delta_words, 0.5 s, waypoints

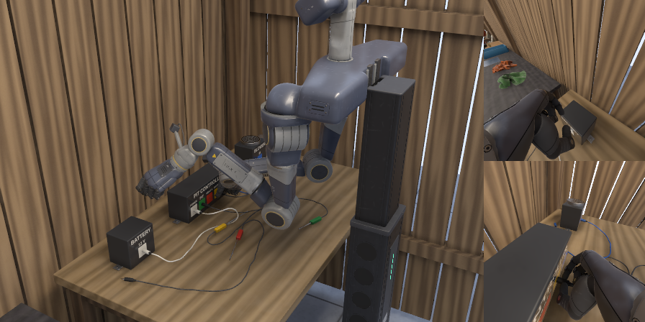R -91 1015 1778, -40 88 24, 51 0 86, 1, tips 17 35 106, 19 57 110, 7 45 63, -10 43 56, -22 42 51. L -277 806 1433, -27 88 39, 83 0 56, 12, tips 18 -28 106, 18 -66 108, 6 -44 74, -9 -40 66, -21 -39 60. Base. Camera 1048, 0 44 90, 100 1 0

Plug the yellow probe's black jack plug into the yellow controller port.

R left 1 near 1 tipaway 0 open 12t500493500i498510498m500499506r500499503l500499503 L right 0 tipaway 0 open 1t500500500m500500500r500500500l500500500 B500500500
